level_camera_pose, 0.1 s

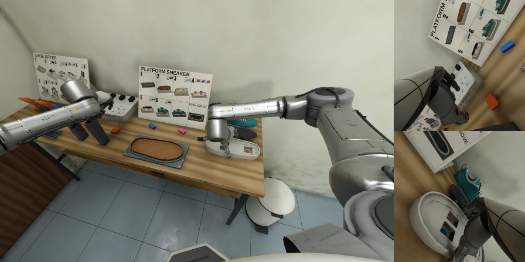R 165 605 470, 36 93 -11, 29 0 96, 104, tips 9 -10 133, 25 115 134, 6 111 135, -11 112 131. L -461 490 593, -42 90 13, -30 0 -95, 35, tips 13 -15 134, 16 -86 135, 7 -47 80, -11 -44 71. Base. Camera 632, 0 73 69, 100 0 0
R541651368536593489529500596104t500500500i500500500m500500500r500500500 L385622398458590513470500405035t500500500i500500500m500500500r500500500 B500500500

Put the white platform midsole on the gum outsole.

R541651368536593489529500596103t500498499m500496500r500495500 Li501499499r500500501
